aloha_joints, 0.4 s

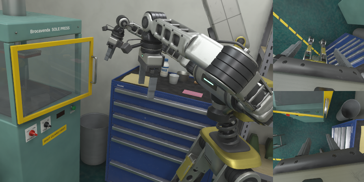R joints 121 79 -98 87 -94 96 -150, 444 -515 1124, 30 -10 -95, -40 -92 -3, 52. L joints 122 27 -90 97 -59 98 -107, 381 68 1171, 0 -4 -100, 1 -100 4, 110. Torso joints 420. Camera 590 762 1436, -23 -90 -36, -97 21 10
[2.133, 0.475, -1.578, 1.698, -1.022, 1.710, -1.859, 1.00, 2.108, 1.382, -1.709, 1.513, -1.634, 1.677, -2.623, 0.47, 0.420]

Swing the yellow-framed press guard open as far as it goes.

[2.132, 0.544, -1.566, 1.748, -1.012, 1.721, -1.867, 1.00, 2.055, 1.337, -1.718, 1.362, -1.711, 1.566, -2.681, 0.47, 0.420]
